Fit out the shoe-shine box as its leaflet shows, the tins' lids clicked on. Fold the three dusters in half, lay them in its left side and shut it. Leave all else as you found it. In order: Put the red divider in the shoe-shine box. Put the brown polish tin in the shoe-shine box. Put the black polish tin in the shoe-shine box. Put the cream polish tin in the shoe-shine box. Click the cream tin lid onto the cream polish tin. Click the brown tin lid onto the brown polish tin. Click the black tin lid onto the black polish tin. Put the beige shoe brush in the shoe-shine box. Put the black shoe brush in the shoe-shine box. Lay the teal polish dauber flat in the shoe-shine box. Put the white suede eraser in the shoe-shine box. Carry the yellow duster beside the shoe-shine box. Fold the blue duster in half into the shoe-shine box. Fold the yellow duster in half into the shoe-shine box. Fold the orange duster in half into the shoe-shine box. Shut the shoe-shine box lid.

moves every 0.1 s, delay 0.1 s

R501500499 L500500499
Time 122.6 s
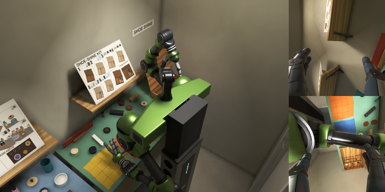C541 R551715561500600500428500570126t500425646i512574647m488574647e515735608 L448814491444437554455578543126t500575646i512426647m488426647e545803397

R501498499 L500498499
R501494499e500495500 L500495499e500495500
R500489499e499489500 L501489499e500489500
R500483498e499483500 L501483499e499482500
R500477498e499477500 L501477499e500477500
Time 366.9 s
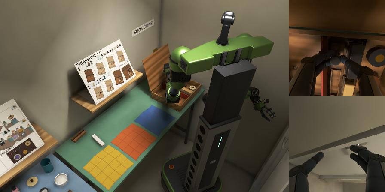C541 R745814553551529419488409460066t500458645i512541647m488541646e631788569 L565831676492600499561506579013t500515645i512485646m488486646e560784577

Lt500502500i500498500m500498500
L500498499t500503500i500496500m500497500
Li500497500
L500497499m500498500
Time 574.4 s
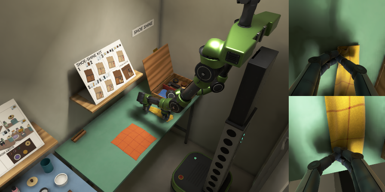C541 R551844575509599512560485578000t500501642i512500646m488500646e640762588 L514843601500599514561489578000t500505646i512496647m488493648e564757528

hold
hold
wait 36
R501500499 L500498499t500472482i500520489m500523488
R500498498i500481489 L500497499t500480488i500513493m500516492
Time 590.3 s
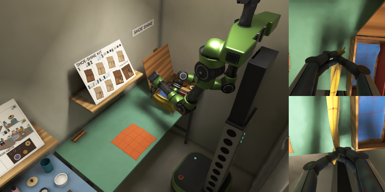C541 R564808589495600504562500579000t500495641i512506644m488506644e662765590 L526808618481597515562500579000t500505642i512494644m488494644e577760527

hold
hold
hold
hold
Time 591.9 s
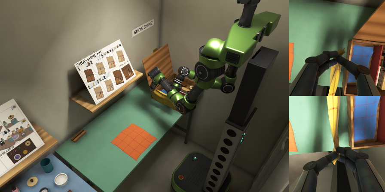C541 R564797591493600506562500579000t500495641i512506644m488506644e662765590 L526797621479597515556500583000t500505642i512494644m488494644e576760529

R511493520501500501500 L509492522501494502500
R512495521 L511494523501495502500
R513497521 L511496523501495502500
R514498520 L512498523501495502500
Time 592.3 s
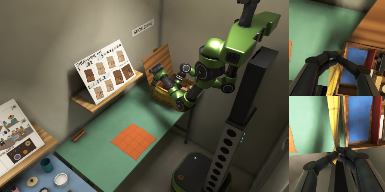C541 R567794598491599506562500579000t500495641i512506644m488506644e663765589 L529794628476596514550500587000t500505642i512494644m488494644e577758533

R514499520 L512499522501494501500
R514500520 L512500522501494501500
R515502520 L513502521501494501500
R515504519 L513503521501495501500
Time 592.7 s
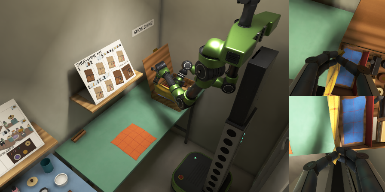C541 R571794606491599506562500579000t500495641i512506644m488506644e665765589 L533794636474596512544501590000t500505642i512494644m488494644e577757537

R515507518 L513506520501495501500
R512512514 L511511516
R510517510500500499500 L507517511
R506521505499500498500 L504521506501499500500
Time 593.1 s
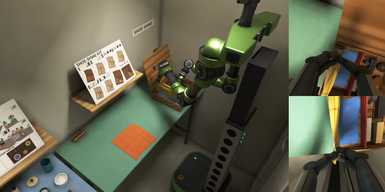C541 R575797612492599506562500579000t500495641i512506644m488506644e667765588 L537797642473596511540500592000t500505642i512494644m488494644e578756541

R504523502499500498500 L502523504
R502523500498500497500 L501522502
R502522499 L500521501
R502518499498500498500 L500517500
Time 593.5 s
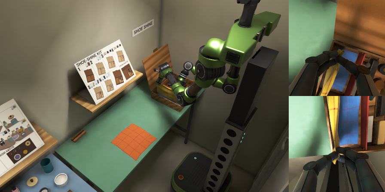C541 R576804614494600505562500579000t500495641i512506644m488506644e667765588 L538805643474596511539500592000t500505642i512494644m488494644e578756541

R502513498 L500513500
R502508498
hold
hold
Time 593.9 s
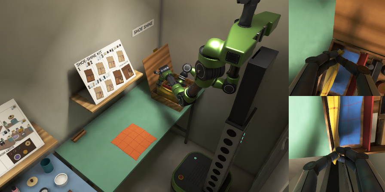C541 R576809614495600504562500579000t500495641i512506644m488506644e667765588 L538809644474596511539500592000t500505642i512494644m488494644e579756541

L499500499
hold
hold
hold
hold
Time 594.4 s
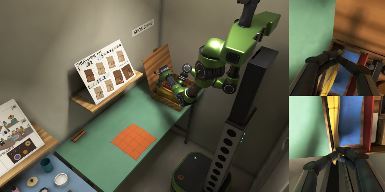C541 R576809614495600504562500579000t500495641i512506644m488506644e667765588 L538809643474596512539500592000t500505642i512494644m488494644e579756541

R500502496 L497501498
R499504494500500499500 L496504496
R497508492499500498500 L494508494
R496511491 L493511493
R496514492498500498500 L493513494
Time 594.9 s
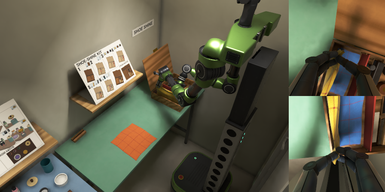C541 R576810612496600503562500579000t500495641i512506644m488506644e666765588 L537811642474596511539500592000t500505642i512494644m488494644e578756540

R498516493 L495515495500499501500
R501515498498500499500 L499513500
R505513502497500499500 L503512504499500502500
R509509507497500500500 L507508510499501502500
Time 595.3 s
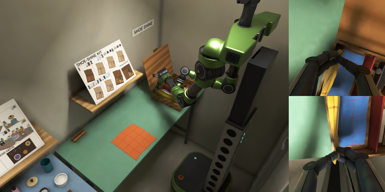C541 R574815611498600501562500579000t500495641i512506644m488506644e665765588 L536816641473596511539500592000t500505642i512494644m488494644e578756540

R512507510497500500500 L509506512499502503500
R513506511497500501500 L510504514499502503500
R513507511497500501500 L510505513498502503500
R512508511497500501500 L510506513498502503500
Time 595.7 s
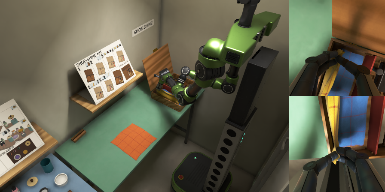C541 R577818615497600498562503579000t500495641i512506644m488506644e666765588 L539818645471595509541503591000t500505642i512494644m488494644e579755544

R512510510497500501500 L509508512498502503500
R511511510497500502500 L508510512498502503500
R511511509 L508510512498502503500
R511512509498500502500 L507511511498502503500
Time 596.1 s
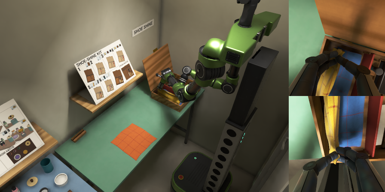C541 R581821619495600494562508578000t500495641i512506644m488506644e666765587 L542821649469595507543507590000t500505642i512494644m488494644e579752549

R511512509498500502500 L507511511499502503500
R511513508497500502500 L508511510499502503500
R510513508 L507511510499502503500
R510513507498500501500 L507512510498502503500
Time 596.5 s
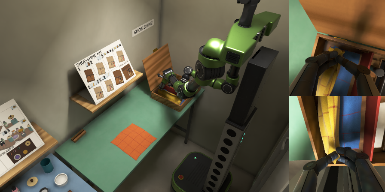C541 R583825623493599492561511578000t500495641i512506644m488506644e666765587 L545825653466594505544511589000t500505642i512495644m488494644e579749554

R509513507498500501500 L506511509498502502500
R507509504498500501500 L504508507499502502500
L501503503
hold
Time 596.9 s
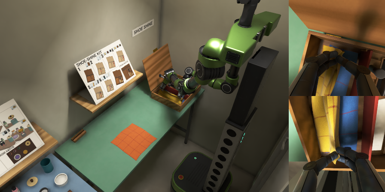C541 R586829626491599489561514578000t500495641i512506644m488506644e665765587 L547829655464593504546514588000t500505642i512495644m488494644e580746559

hold
hold
R503500499 L500498501
R504500500 L501498503
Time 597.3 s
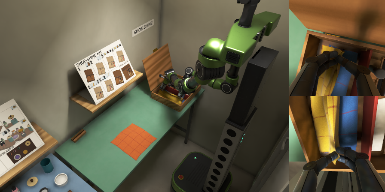C541 R586829625491599489561514578000t500495641i512506644m488506644e665765587 L547829655464593504546514587000t500505642i512495644m488494644e580746559

R505500502499500500500 L503497505500501501500
R506500503 L504497506
R507501503499499501500 L504498507500502501500
R507501503499499501500 L505499507500501501500
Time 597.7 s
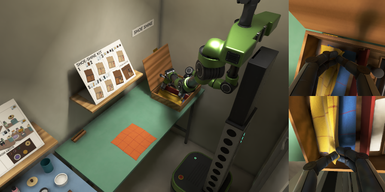C541 R587829627491599489561515578000t500495641i512506644m488506644e665765588 L548829657463593504547515587000t500505642i512495644m488494644e580744561

R507502502 L505500507499502502500
R506502502498500500500 L504500506
R505503502 L503501505
R504502501499500500500 L501501503500501501500
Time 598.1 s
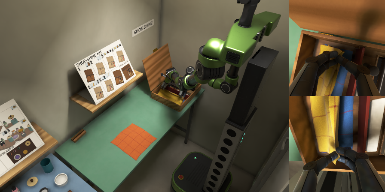C541 R588829629490599487561517578000t500495641i512506644m488506644e664765588 L550829659462593503548517586000t500505642i512495644m488494644e580741565

R503502499 L500500502
hold
hold
hold
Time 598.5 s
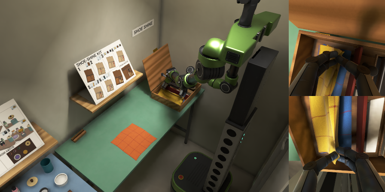C541 R589830629489599487560517578000t500495641i512506644m488506644e664765588 L551830660462592503549517586000t500505642i512495644m488494644e580740566

R501496495500500499500 L497494498501499500500
R499492493501500499500 L495490496502499499500
R497487490502500498500 L492485492503498498500
R495483487503500497500 L491481488504497498500
R494481485504500496500 L489478486505497497500
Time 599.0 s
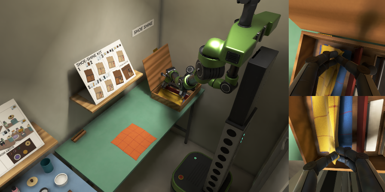C541 R588827628490599488561515578000t500495641i512506644m488506644e665765587 L550827659464593504548515586000t500505642i512495644m488494644e580745560

R493480484504500497500 L488477486505497497500
R493480485504500497500 L488478487504497497500
R492480486504500498500 L488478487504497497500
R492480486504500498500 L488479487504497497500
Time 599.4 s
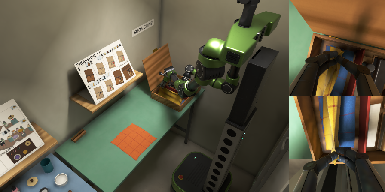C541 R585820624494600494561509579000t500495641i512506644m488506644e667765587 L546820654467594508545509589000t500505642i512495644m488494644e580751552

R492481485504500498500 L487479486504497498500
R492481484504500498500 L487480485504497498500
R491481483503500498500 L487480485
R491482483503500498500 L486482484503498498500
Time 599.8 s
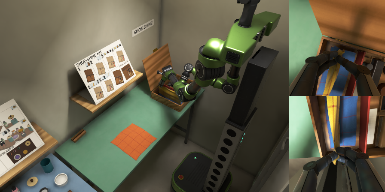C541 R582814620496600499561504579000t500495641i512506644m488506644e667765587 L543813650470595511543503590000t500505641i512495644m488494644e580754545

R490483483503500498500 L485482484503497498500t500483491
R490485482504500498500 L485484483504497497500
R489486482505500498500 L484485483505497497500
R489489481505500498500 L485490482505498497500i500514493
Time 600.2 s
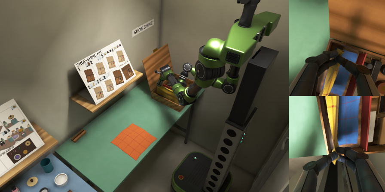C541 R578808615498600503562499579000t500495641i512506644m488506644e666765588 L539808644473595513540499592000t500505642i512494644m488494644e579757539

R489493482505500498500 L485493483504499498500
R491496484 L487497486m500515493
R494499487502500499500 L490497490502500499500
L494499494
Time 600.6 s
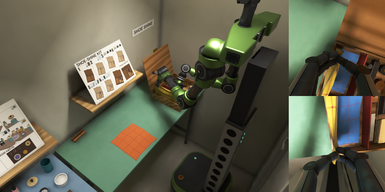C541 R574806610500600509562494579000t500495641i512506644m488506644e665765589 L534806639475595517539494592000t500505642i512494644m488494644e578758535

R500500495
L498499499
hold
hold
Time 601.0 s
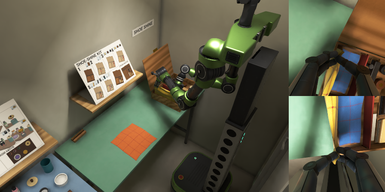C541 R573806609500600509562493578000t500495641i512506644m488506644e664765589 L533806638476596517539493592000t500505642i512494644m488494644e578758534

hold
hold
hold
hold
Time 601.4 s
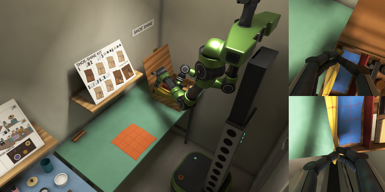C541 R573806609500600509562493578000t500495641i512506644m488506644e664765589 L533806638476596517539493592000t500505642i512494644m488494644e578758534

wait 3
R501502496 L498501499
R499505495 L496504497
R499509494500500499500 L495508496500499501500
R499512494 L496512497
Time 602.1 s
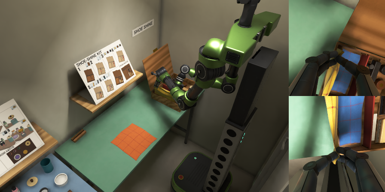C541 R573807608500600509562493579000t500495641i512506644m488506644e664765589 L533806637476596517539493592000t500505642i512494644m488494644e578759534

R500515495499500498500 L497514499
R501516497 L498516500
R502516499498500499500 L500515502
R504516501497500499500 L502515504500500502500
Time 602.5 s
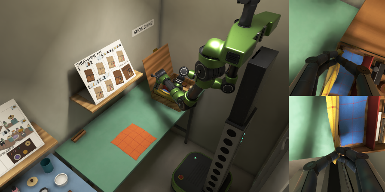C541 R572811607502600508561493579000t500495641i512506644m488506644e664765589 L532812636476596517539494592000t500505642i512494644m488494644e578759534

R507514504496500500500 L504512507499500503500
R509512506496500500500 L506511510498501503500
R511510508495500501500 L508508512498501503500
R511509509495500501500 L509507513497501503500
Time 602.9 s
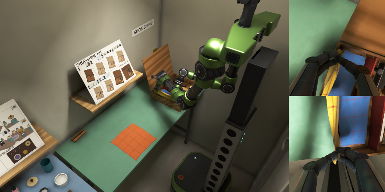C541 R573816609501600504562496579000t500495641i512506644m488506644e664765589 L534816639474595515539496592000t500505642i512494644m488494644e578758536

R512509510495500502500 L509506513497501504500
R512509509496500502500 L508506513497502504500
R512510509496500502500 L508508512497502503500
R511510508496500502500 L508508512498502503500
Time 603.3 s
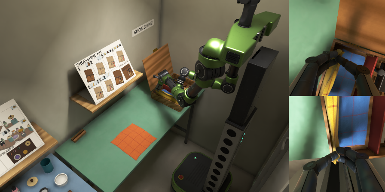C541 R576819613499600499562502579000t500495641i512506644m488506644e665765588 L537819643471595511541502591000t500505642i512494644m488494644e579756541

R511510508497500502500 L507508511498502503500
R511511508497500502500 L507509511497502504500
R511511508497500502500 L507509511497502503500
R510512508496500502500 L507510511497502503500
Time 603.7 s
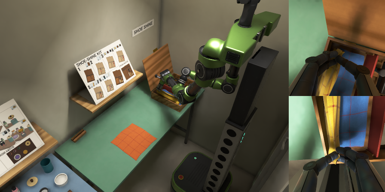C541 R579822617496600495562506579000t500495641i512506644m488506644e666765588 L540822646469595508543506590000t500505642i512494644m488494644e579753546

R510512507496499503500 L507510511498502503500
R510512507 L507511511498502504500
R510512507497500502500 L506511510498502504500
R510512506497500502500 L506511510498502503500
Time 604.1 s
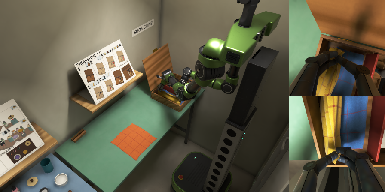C541 R582827620493599491561512579000t500495641i512506644m488506644e666765587 L543827650465594505545512589000t500505642i512494644m488494644e579750551

R509513506497500502500 L506511509498502503500
R509513506 L505511509498503503500
R508513505498500501500 L505511508
R508512504498500501500 L504510507499503502500
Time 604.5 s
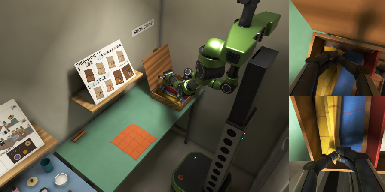C541 R584830623491599488561515578000t500495641i512506644m488506644e665765588 L545830653463593504547515587000t500505642i512494644m488494644e579747557

R507510502 L503508506
R506507501 L502505504500502502500
Lt500483490
R503502498 L499500501
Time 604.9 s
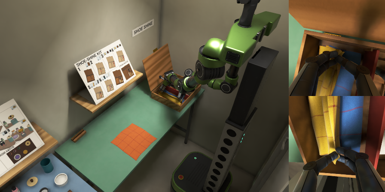C541 R585833625489599487560517578000t500495641i512506644m488506644e664765588 L546833655462592503549517586000t500505642i512494644m488494644e579744561

hold
R502501497
hold
hold
R503500498 L500498501
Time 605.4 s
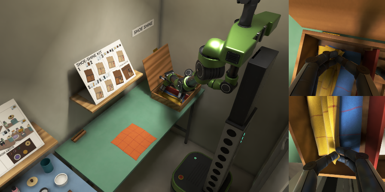C541 R585833625490599487560517578000t500495641i512506644m488506644e664765588 L546834655462592503549517585000t500505642i512494644m488494644e579744561

R504500500 L501497503
R506500501 L502497505
R507500503 L503496507
R508500503499500500500 L505497507
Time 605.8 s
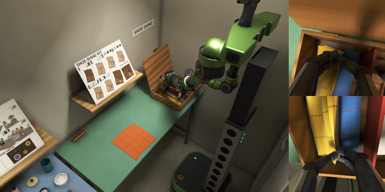C541 R586833626489599487560517578000t500495641i512506644m488506644e664765588 L547833656462592503549517585000t500505642i512494644m488494644e579742563

R508500504 L505498507
R507500503 L505498508500500501500
R507500503499500500500 L504498508499500501500
R506501502 L503499506
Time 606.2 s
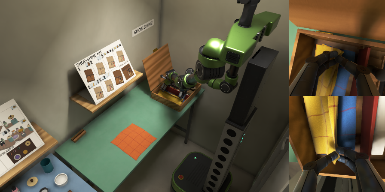C541 R588833628489598486560518578000t500495641i512506644m488506644e664765588 L550833659461592503549518585000t500505642i512494644m488494644e579739567

R505501501499500500500 L502498505
R504501499 L501498502500500501500
hold
hold
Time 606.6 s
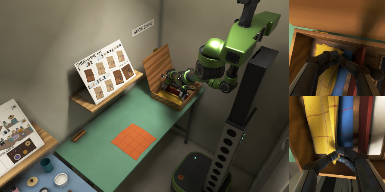C541 R589833629489598485560519577000t500495641i512506644m488506644e664765589 L551834660461592502549519585000t500505642i512494644m488494644e579735571

hold
R502500497t500516491
R502499497t500510495i500491496m500492497 L498497499t500490495i500509496m500509496
R501498496t500497501i500503500m500503501 L497496499t500503500i500497500m500498500
R501498496t500489504i500509502m500509503 L497496498t500511503i500491502m500492502
Rt500486504i500512502m500512503 Lt500515504i500487502m500488503
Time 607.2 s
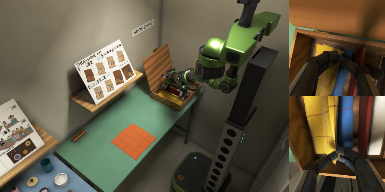C541 R589833629489598485560519577000t500493642i512508645m488508644e664765588 L550833660461592502549519585000t500507642i512493645m488492644e579736570

Rt500487503i500510502m500510502 L500498497t500513503
Rt500494501i500505501m500505501 Lt500506501i500494501m500494501
R500498499i500502500m500503500 Lt500502500
R501495500i500501500m500501500 L502496499i500499500
